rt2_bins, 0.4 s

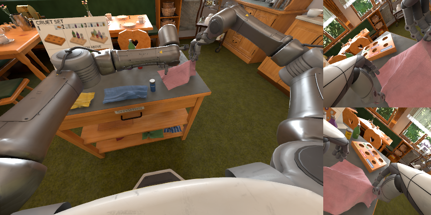R 725 -310 916, 0 0 -100, 99 13 0, 0, tips 19 49 131, 25 63 134, 3 49 134, -11 51 131. L 715 -134 877, 0 0 -100, -100 -5 0, 55, tips 13 -15 134, 25 -86 135, 6 -87 136, -11 -86 131. Base. Camera 131 -15 1254, 61 -10 -79, -17 -99 0

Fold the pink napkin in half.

0 128 128 128 128 128 128 255 128 128 128 128 128 128 128 128 128 128 128 128 128 126 110 128 128 128 119 128 128 128 128 128 128 128 128 128 128 128 128 128 128 128
